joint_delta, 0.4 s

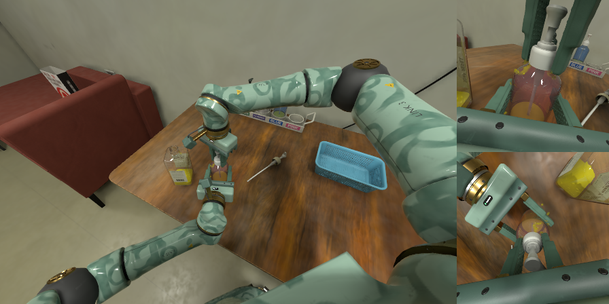R joints 102 29 -102 98 -119 94 100, 502 -116 134, 1 0 -100, 86 51 0, 30. L joints 47 6 -88 88 -29 -67 -71, 511 -120 72, 90 -42 -13, -42 -91 -1, 61. Torso joints 273. Base. Head -20 48. Camera 167 -27 556, 63 -23 -74, -34 -94 0

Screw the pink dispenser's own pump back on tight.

R495500509496499511566492 L499497502497502496499496 B500500500 E501500
